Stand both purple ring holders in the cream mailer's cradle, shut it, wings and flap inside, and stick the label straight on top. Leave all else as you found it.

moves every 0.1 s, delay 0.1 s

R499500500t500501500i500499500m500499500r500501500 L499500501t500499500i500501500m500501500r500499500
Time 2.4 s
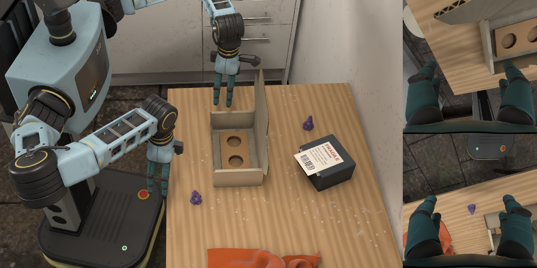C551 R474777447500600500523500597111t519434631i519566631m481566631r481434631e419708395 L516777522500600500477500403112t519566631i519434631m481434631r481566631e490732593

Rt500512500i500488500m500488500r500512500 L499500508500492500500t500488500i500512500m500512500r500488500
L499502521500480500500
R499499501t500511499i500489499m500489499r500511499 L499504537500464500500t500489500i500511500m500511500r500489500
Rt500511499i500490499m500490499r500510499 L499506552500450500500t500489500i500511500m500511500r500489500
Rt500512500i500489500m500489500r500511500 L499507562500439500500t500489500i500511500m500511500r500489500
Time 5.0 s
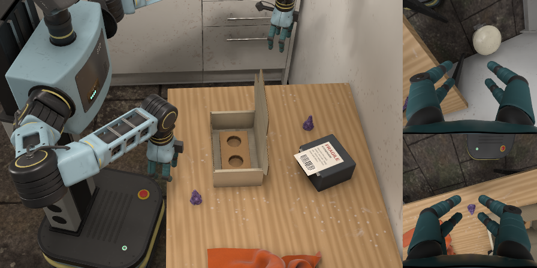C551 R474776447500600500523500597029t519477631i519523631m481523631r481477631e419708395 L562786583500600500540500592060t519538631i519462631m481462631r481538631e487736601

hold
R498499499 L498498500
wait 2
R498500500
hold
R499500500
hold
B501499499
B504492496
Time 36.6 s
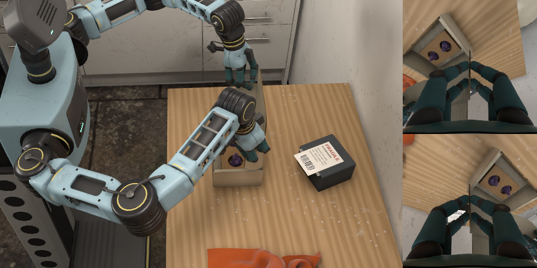C551 R530765453524596515443502582000t519493631i519507631m481507630r481493631e466724387 L528765512525596487551498586000t519507631i519493630m481493631r481507630e462729573

R489502509503526494500 L491502490498475494500
R489503509503525494500 L490502490498475493500
R488503509504525493500 L489503490497475492500
R488505509504524491500 L488504490497476491500
R486506508504523488500 L487506490497477488500
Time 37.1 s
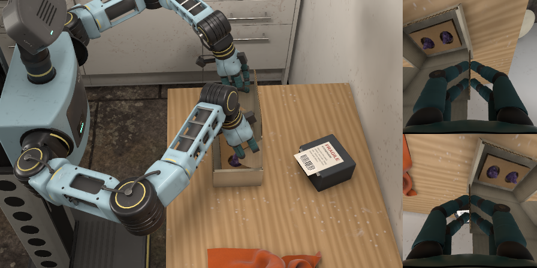C551 R527766455534594508471502596000t519493631i519507631m481507630r481493631e466723387 L525766509535594494523497597000t519507631i519492631m481493631r481507631e462728573

R485509507504520485500e498496498 L485508491497480485500
R482512507504515482500e499507494 L483511492497484481500
R480515506505511479500e504545491 L481515493498489479500e498527509
R480518503504507477500 L480518495499494477500
R482519500504504475500 L481519497500497476500
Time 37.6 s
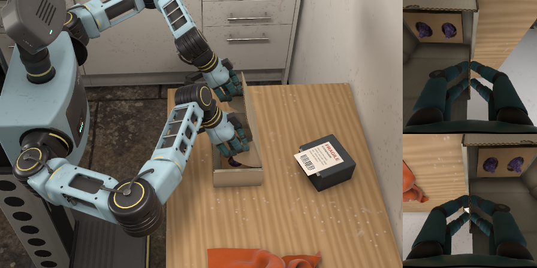C551 R521769458554584501498500600000t519493630i519507631m481507630r481493631e466724386 L519769506554584503494500600000t519506631i519492631m481493631r481507631e461730575

R484518497501499475500t500508497i500488494m500491496e493573489 L484518500502502476500e492564508
R487517495499495478500 L486517502503505479500
R491512496498495485500 L490512502504505485500m500510495r500489495
R494507497498496491500
L497503501502502496500r500488494
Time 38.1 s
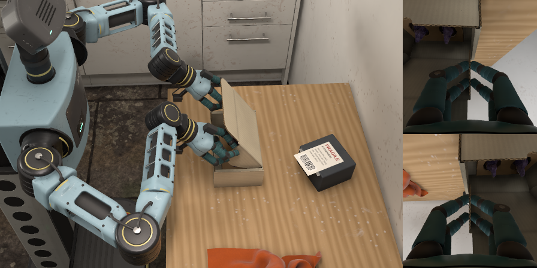C551 R516775458576565503497499600000t519493631i519507630m481507630r481493631e464748381 L514775506575566503496501600000t519506631i519492631m481493631r481508631e458749579

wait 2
L499500500
Lt500494497i500508496m500508496r500492496
Lt500498499i500502499m500502499r500498499
Lt500501500i500499500m500499500r500501500
Lt500503500i500497500m500497500r500503500
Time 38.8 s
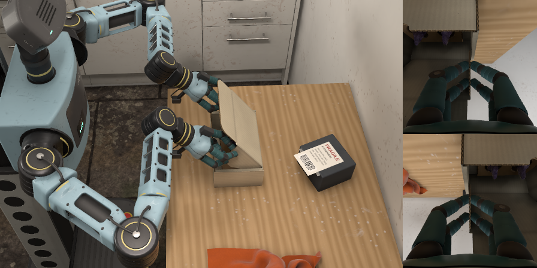C551 R515776458578563503496500600000t519493631i519507630m481507630r481493631e463749381 L513776506578563503497499600000t519507631i519492631m481492631r481508631e458750579

Lt500506500i500495500m500495500r500505500
Lt500519500i500482500m500482500r500519500
Lt500526499i500480500m500479500r500522500
Lt500518499i500484500r500516500
Lt500506500
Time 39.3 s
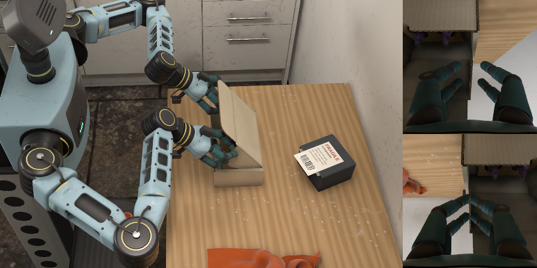C551 R515776458578563503496500600000t519493631i519507630m481507630r481493631e463749381 L513776506578563503497499600040t519530631i519475631m481475631r481526631e458750579

hold
Lt500498500
Lt500499500
L498498500t500499500
L495494502502503503500
L491489503505507505500
L488482506508512508500
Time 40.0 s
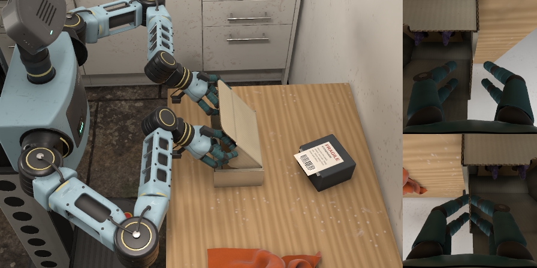C551 R515776458578563503496500600000t519493631i519507630m481507630r481493631e463749381 L513775506577563502498499600046t519531631i519469631m481469631r481531631e458750579

L486478508511515510500
L487475510511518510500
L489474511512520510500
L491474512511521509500
L492474513511522509500
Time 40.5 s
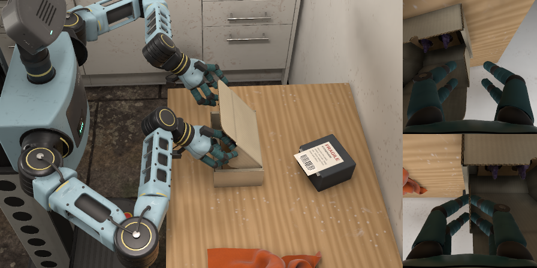C551 R515776458578563503496500600000t519493631i519507630m481507630r481493631e463749381 L509768509570572497517487598046t519531631i519469631m481469631r481531631e455744584

L493475513510522508500
L493475513510523508500
L494475513510523508500
L494474513511523508500
L495474512511522508500
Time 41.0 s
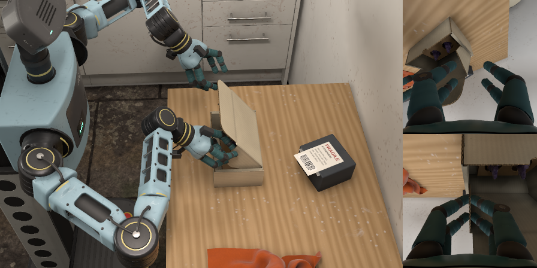C551 R515776458578563503496500600000t519493631i519507630m481507630r481493631e463749381 L506759514559580489546477586046t519531631i519469631m481469631r481531631e450739589

L497473509511522508500
L501471503512522507500e508481491
L507468496512522507500e517478481
L517462484514521506500
L524460471515520505500
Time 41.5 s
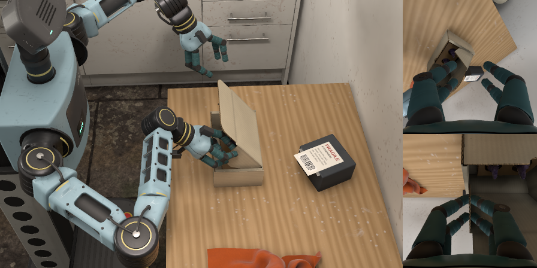C551 R515776458578563503496500600000t519493631i519507630m481507630r481493631e463749381 L505750517548586486569472567046t519531631i519469631m481469631r481531631e451733588

L527465460516520504500
L526476451516520503500e532467439
L521493443515520503500e526471439
L516508437515521502500e522478439
L512519433515521502500
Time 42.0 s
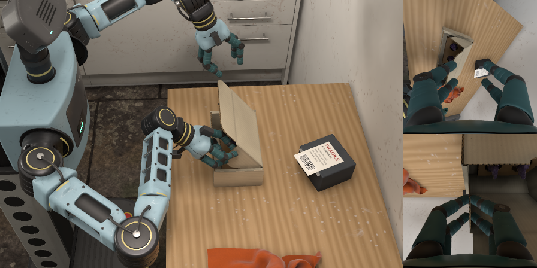C551 R515776458578563503496500600000t519493631i519507630m481507630r481493630e463749381 L514738505538592492586468540046t519531631i519469631m481469631r481531631e463721568

L510523434514520501500
L508522442512517501500
L505518453509514500500
Rm500488495r500511495 L503512470506509500500
hold
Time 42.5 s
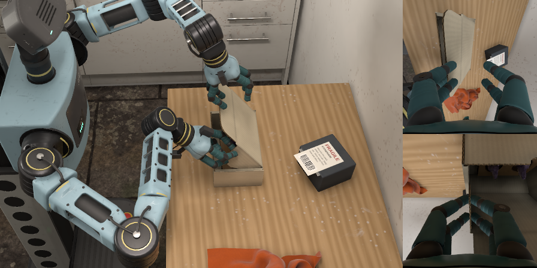C551 R515776457578563503496500600000t519493631i519507630m481508631r481493630e463749381 L519745479534594500594466508046t519531631i519469631m481469631r481531631e469718545

hold
hold
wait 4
L500500501
hold
hold
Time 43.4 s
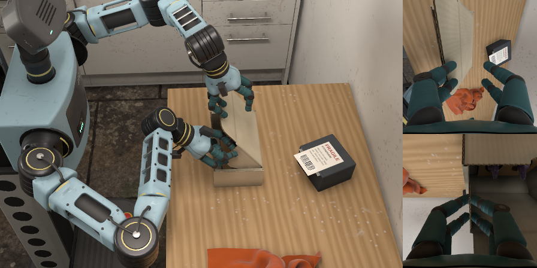C551 R515776458578563503495500600000t519493631i519507630m481508631r481493630e463749381 L519747475534594502594466503046t519531631i519469631m481469631r481531631e469718541

hold
Ri500489495r500510495
Rt500504499i500495498m500494498r500505498
Rt500499500i500501500m500501500r500499500
Rt500498500i500502500m500502500r500498500
Rt500496500i500504500m500504500r500496500
Rt500488500i500512500m500512500r500488500
Rt500483500i500515500m500515500r500484500
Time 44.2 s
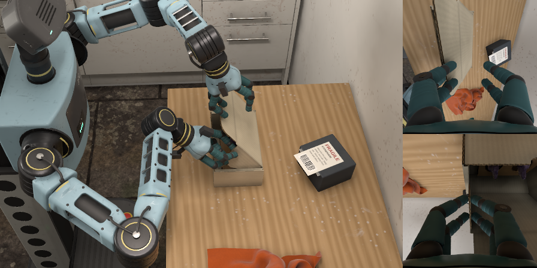C551 R515776457578563503496500600003t519490631i519509631m481510631r481491631e463749381 L519747475534594502594466503046t519531631i519469631m481469631r481531631e469718541

Rt500488500
Ri500507500
Rr500497500
Ri500502500
hold
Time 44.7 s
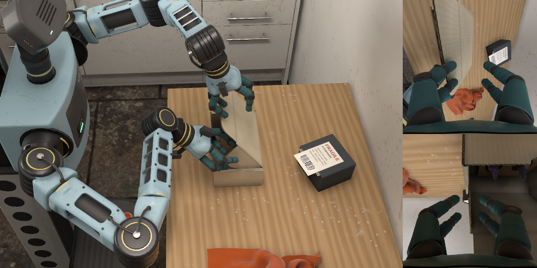C551 R515776458578563503496500600033t519475631i519525631m481525631r481475631e463749381 L519747475534594502594466503046t519531631i519469631m481469631r481531631e469718541

hold
R498500500499498501500
R496500499499493503500 Lm500500501
R493501497498487504500
R491503495498481506500
R490505493498477506500
R491505493499475507500
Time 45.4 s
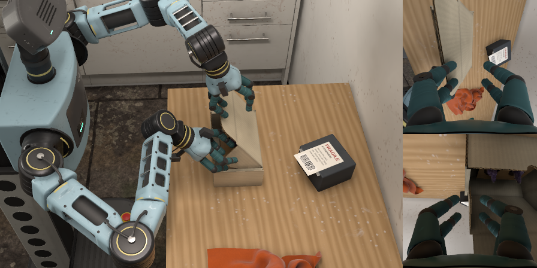C551 R514776457575566510485501599034t519475631i519525631m481525631r481475631e460748377 L519747475534594501594466503046t519531631i519469631m481469632r481531631e469718541

R490505493499474507500 Lm500500499
R491506493500473507500
R491506492500473507500
R491506492500473507500
R491505492500473506500 Li500499500
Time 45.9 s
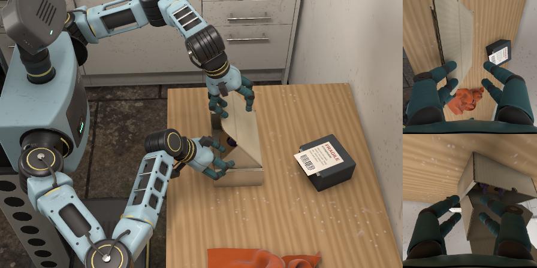C551 R510779455561572532454500589034t519475631i519525631m481525631r481475631e450747366 L519747475534594502594466503046t519531631i519469631m481469631r481531631e469718541

R492506493499473506500
R495506494500473505500
R498508495500473504500
R502509496501473501500
R507511497502473499500
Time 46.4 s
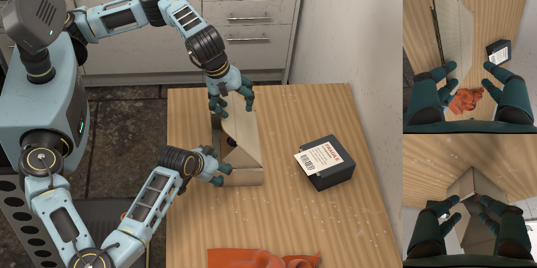C551 R507782452541577550426496567034t519475631i519525631m481525631r481475631e443746361 L519747475534594502594466503046t519531631i519470631m481469631r481531631e469718541

R511512497503473496500
R516513499505474494500 Li500498500
R516512499505477493500 Li500498501
R515511500505480494500e510508508
R511507500503486495500
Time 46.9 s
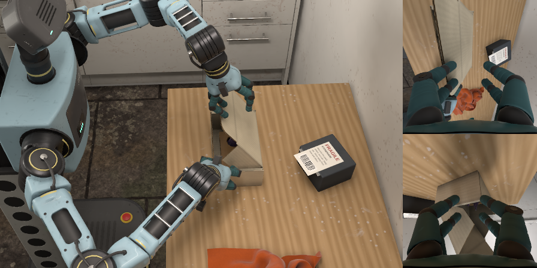C551 R510786451525574563409496541034t519475631i519525631m481525631r481475631e444749362 L519747475534594502594466503046t519531631i519469631m481469631r481531631e469718541

hold
hold
R500500501 Li500499500
R499500501
hold
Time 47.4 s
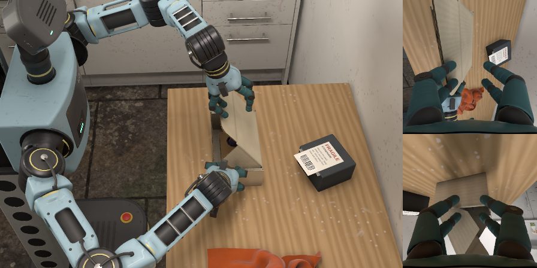C551 R514789451518571568404500526034t519475631i519525631m481525631r481475631e446750364 L519747475534594502594466503046t519531631i519469632m481469631r481531631e469718541

hold
R505501504500497500500
R511503506500495500500 Li500499499
R514505507500494500500
R513506505
R510507503
R507507501 L497500501
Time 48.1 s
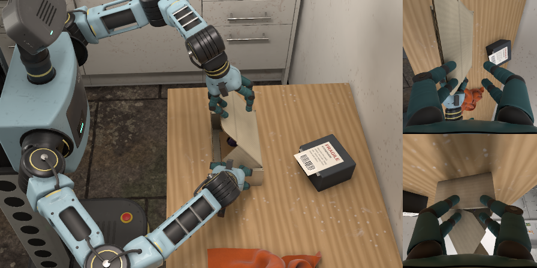C551 R518790452515571569402499521034t519475631i519525631m481525631r481475631e450751367 L519747475534594502594466503046t519531631i519469631m481469631r481531631e469718541

L494503501
L490507500500499499500
R500503501r500498501 L487510500i500499501
Rr500497501 L486513500
L486514500
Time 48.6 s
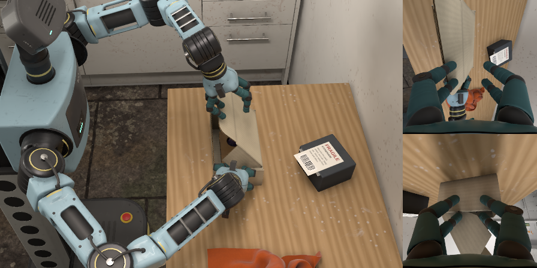C551 R520791453515570570402500521034t519475631i519525631m481525631r481477630e451752368 L517748475535594502594465504046t519531631i519470630m481470631r481531631e469719542

Rr500496502 L487515500500499499500
Rm500498500r500495502 L489516500i500497501m500498501
L490518500i500496501
Rm500496499r500495502 L492520500500500499500m500497501
Rr500495502 L494520500i500495501
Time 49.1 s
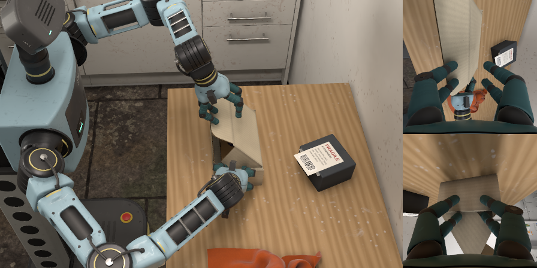C551 R519791453515570570402501521034t519475631i519525631m481528632r481477630e450752368 L513753475536593502593464505044t519531631i519471631m481471631r481531631e470721544

Rm500495499r500494502 L497521501m500497501
Rm500494498 L500521501500500498500i500495500
Rr500494502 L502521501i500495500m500497500
Rm500494498 L505520501500500498500m500497500
Rm500494498r500493502 L507519501500500498500
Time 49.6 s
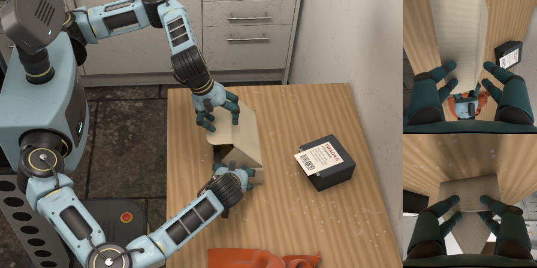C551 R519791453515570570402501521034t519475631i519525631m481527631r481476631e450752368 L511761475537593502593463504047t519531631i519468631m481469631r481531631e470724546

Rm500493498 L509519502500500498500
L511518502500500498500
Rm500493499 L513517502500500497500i500499500m500499500
Rr500492503 L513516502i500502500m500499501
L513515502500500497500i500503500m500500501
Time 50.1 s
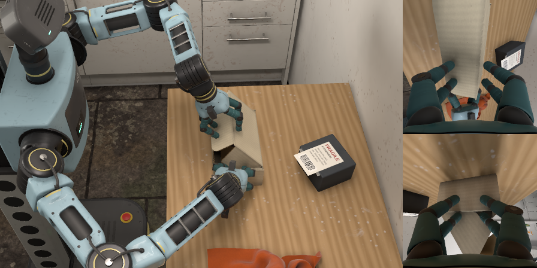C551 R519791453515570570402501521034t519475631i519525631m481526631r481476631e450752368 L514767475539592502592461504049t519531631i519466631m481467631r481531631e471727547

Rm500494499r500493502 L510511502
Li500503500
L504504502m500500501
Lm500501500
Rm500496499
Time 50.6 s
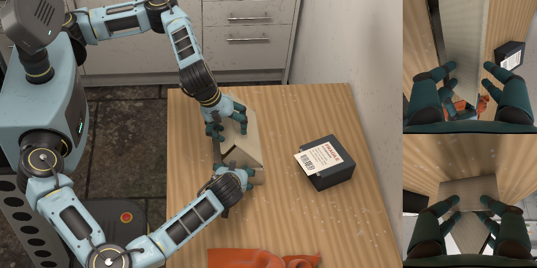C551 R519791453515570570402501521034t519475631i519525631m481524631r481475632e450752368 L517770475541591502591459504046t519531631i519469631m481468632r481531631e471729547

hold
Rm500497499r500494501
L500500501500500500500
hold
hold
Rm500498499
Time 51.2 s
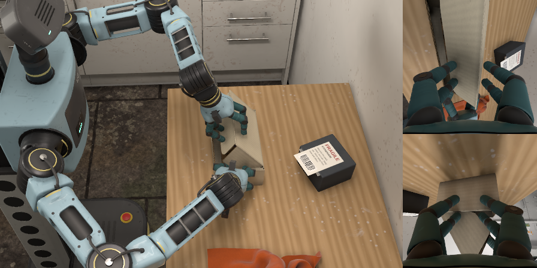C551 R519791453515570570402501521034t519475631i519525631m481524631r481475631e451752368 L517771475541591502591459504046t519531631i519470631m481469631r481531631e471729547

Lt500502500i500498500m500498500r500502500
R501503500499497503500 Li500497500m500497499
R502502499499493506500r500495501
R503501498499488509500m500498499
R504501497499483511500 Li500498500m500498500
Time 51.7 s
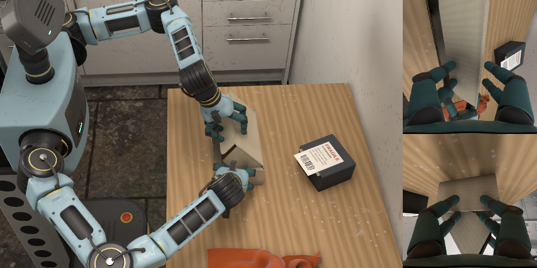C551 R519791452513570570402500518034t519475631i519525631m481524631r481475631e451752368 L517771475541591502591459504049t519533631i519468631m481467631r481532631e471729547

R505501496500479510500
R505501496501476507500 L501501501
R504502496502478505500 L501505501500500500500
R503502497501481503500m500499500 L500511502500500501500m500500501
R501502498501487502500m500502501 L499515502
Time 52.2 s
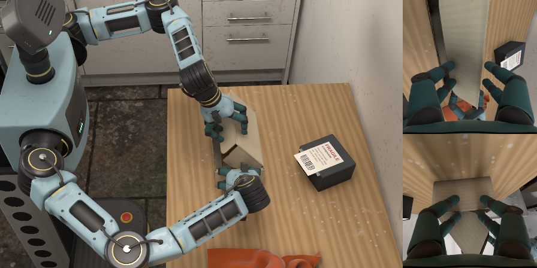C551 R521790451490570571401490496034t519475631i519525631m481523630r481475631e460753377 L517771475541591502591459504051t519533631i519466631m481466630r481532631e471729547

L498518502500500502500m500501501
R499502501499496501500 L496519501
R499502501 L495519501i500500501
L494518501500501500500i500501501m500502500
R499502501r500497501 L494517501500501499500
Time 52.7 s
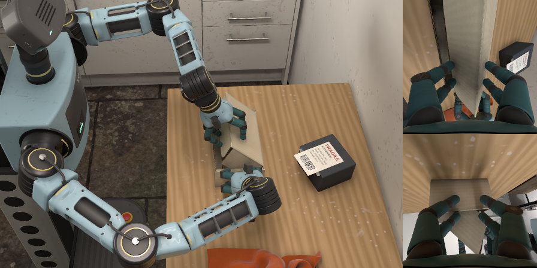C551 R521790450479568570402489481034t519475631i519525631m481525631r481473631e463754381 L516777475539592502592461504052t519533631i519466631m481465631r481533631e472731547

R499497497497501499500 L493516501500500498500i500501500m500501500
R499491492495501497500 L492515502500500498500t500496500i500506499m500506499r500494500
R500484487490503494500r500498501 L491512503500500504500t500493499i500510498m500510498r500490499
R500478485486504491500r500501500 L490508505499500512500
R500476487481506488500r500503499 L490506505499500520500
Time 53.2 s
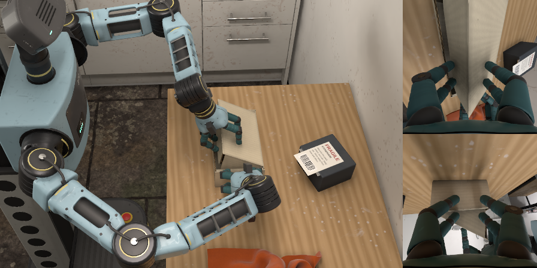C551 R521789448481572567402490483034t519475631i519525631m481525631r481471632e462752380 L514782475541591502591459504050t519532631i519467631m481467631r481533631e472734549

R500476490479506487500r500504499 L491505505499500524500m500505500
R500477493477507486500 L492508503498500525500t500498500i500502500m500501500r500495499
R500478495478507487500 L494511501498500524500t500499500i500500501m500500501r500497500
R500481495480506488500 L496514501498500521500i500499500m500499500r500498500
R500484496483505490500 L497515501499500516500t500498500i500502500m500502500r500496500
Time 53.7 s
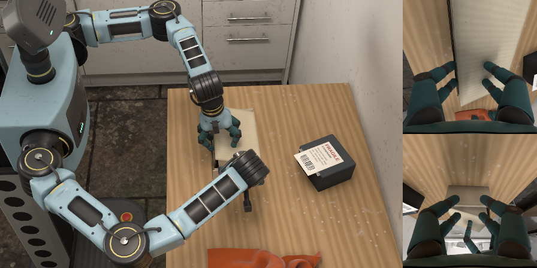C551 R522781443498589546400503492034t519475631i519525631m481525631r481475631e460743376 L511785476515599501599485504046t519531630i519469631m481469631r481532631e472736546

R500489498488503493500 L497512501499500511500i500502500m500502500r500497500
Lt500500501i500501500m500500499r500499500
Li500499500m500499500
Lt500502500
Lt500502500i500497500m500497500r500502500
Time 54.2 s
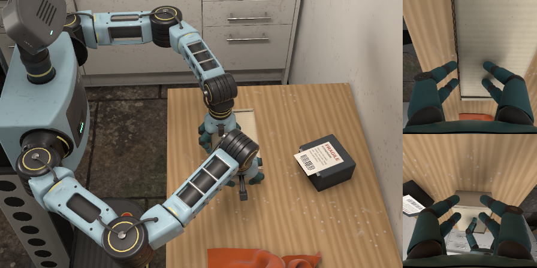C551 R523777442508594532401510495034t519475631i519525631m481525631r481475631e460739376 L510788476501600500600499504045t519531631i519470631m481470631r481531631e472739544

Lt500502500i500497500
Lm500498500
Lt500503501r500502501
Lr500503501
R500500501
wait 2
R509501505499499496500t500491500i500509500m500509500r500491500 L501489502500500500500t500496500i500505500m500505500r500496500
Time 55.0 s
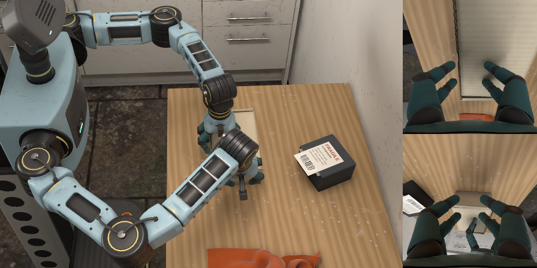C551 R523777442508594532401511495034t519475631i519525631m481525631r481475631e461739376 L509788476501600500600499504049t519532631i519467631m481467631r481532631e472739544

R519502510498497491500 L503476507t500495500r500495500
R532503516497495485500 L510470524500500497500i500505500m500505500
R540504521496493480500 L517472544500500494500t500495500i500505500m500505500r500495500
R546504524495492477500m500502500 L524480560500500492500t500495500i500505500m500505500r500495500
R550505526495491475500 L528487569501500491500t500499500i500501500m500501500r500499500
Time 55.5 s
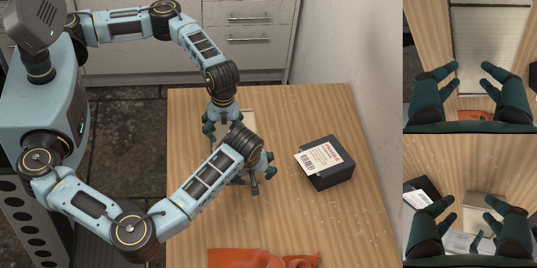C551 R533778446520593529403524489051t519466631i519534631m481533631r481466631e463739380 L513781483504600500600496504037t519526631i519473631m481473631r481526631e472736547

R552505526495491475500 L529491572501500490500t500496499i500506499m500506499r500494499
R552506525495491474500 L529493573501501490500t500499500i500501500m500500501r500499500
R552505525495491474500 L529494574501501490500t500497499i500505499m500505499r500495499
R550505524495492475500 L529494572501501490500t500500501i500500501m500500501r500501500
R544504521496493478500 L525495564501500491500
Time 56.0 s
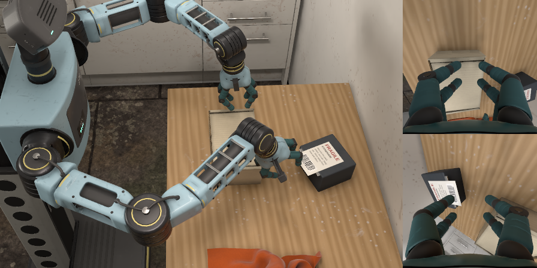C551 R551780454542587527415548477052t519466631i519534631m481534631r481466631e469741390 L524778507515599500599485503029t519523631i519477631m481477631r481522631e467735565

R535504517496494481500 L520496552501500492500
R523502511 L512497534
R512501506499498492500
hold
hold
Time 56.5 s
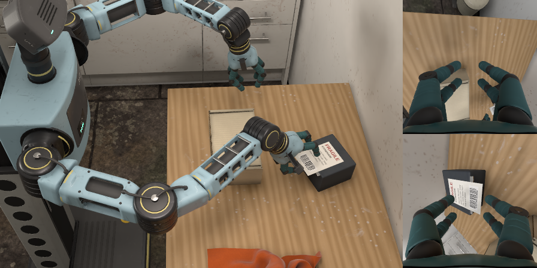C551 R565781460557578527429563468052t519466631i519534631m481534631r481466631e473743398 L532776526524597500597476503030t519523632i519477632m481477632r481523631e462735575

hold
hold
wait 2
R498498498 L499499499
hold
L499499499
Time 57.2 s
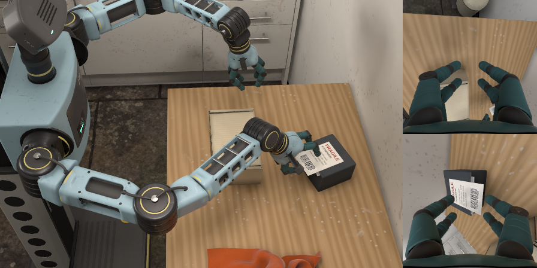C551 R565782460558577527430564468052t519466631i519534631m481534631r481466631e473743398 L533776526524597500597476503030t519523632i519477632m481477632r481523631e461735575

hold
R499499500
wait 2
R499505500t500505500i500495500m500495500r500505500
R499511500
R499516500t500505500i500495500m500495500r500505500
R499518500t500505500i500495500m500495500r500505500
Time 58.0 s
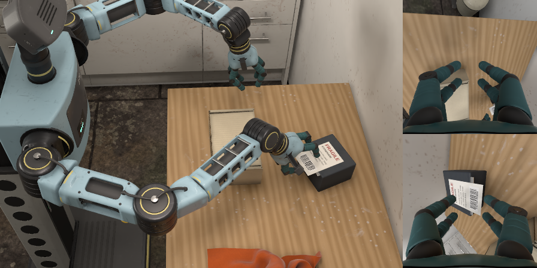C551 R565782460558577527430564468045t519469631i519531631m481531631r481469631e472743397 L533776526524597500597476503030t519523632i519477632m481477632r481523631e462735575

R501516501t500506500i500495500m500495500r500505500
R504512503t500506500i500495500m500495500r500506500
R506507504t500506500i500495500m500495500r500506500
R507503504t500506500i500495500m500495500r500506500
R505500503t500506500i500495500m500495500r500506500
